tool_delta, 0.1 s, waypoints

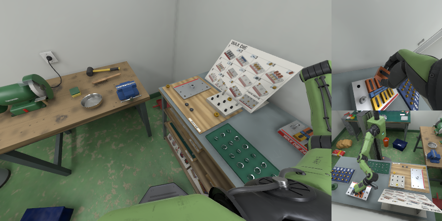R 697 375 294, 24 95 -22, 88 -31 -37, 29, tips 15 24 124, 23 68 125, 6 68 126, -10 43 56. Base. Camera 535, 0 77 64, 100 0 0

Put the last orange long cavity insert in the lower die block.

R489528500510500517486t501520495i499491498m500489496r500499500 B500500501
